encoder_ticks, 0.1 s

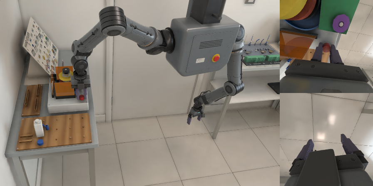R joints -22 10 -9 67 -8 -43 12, 170 -271 378, 0 0 -100, 11 -99 0, 94. L joints 35 135 -83 123 -42 12 -104, 97 611 887, 0 0 -100, -18 -98 0, 27. Torso joints 348. Base. Camera -1006 815 1777, 71 -35 -61, -39 -92 8
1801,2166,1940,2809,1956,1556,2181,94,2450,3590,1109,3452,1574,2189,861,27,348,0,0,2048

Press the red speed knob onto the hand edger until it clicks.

1801,2166,1940,2809,1956,1556,2181,94,2451,3574,1095,3447,1584,2175,861,1,348,0,0,2048
